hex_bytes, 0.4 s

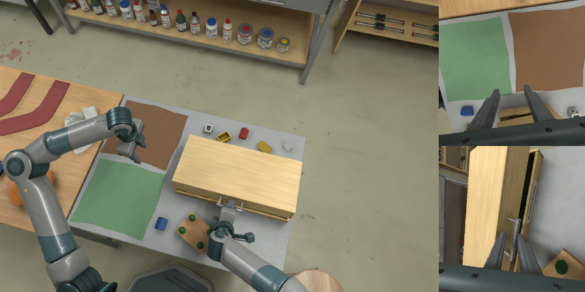R 42 1132 250, 15 78 60, -19 62 -76, 26. L -298 1087 446, 0 100 0, 25 0 97, 55. Base. Camera 1265, 0 92 40, 100 0 0

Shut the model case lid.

7FB8B187A800800800CCF800800800800800800912800800800
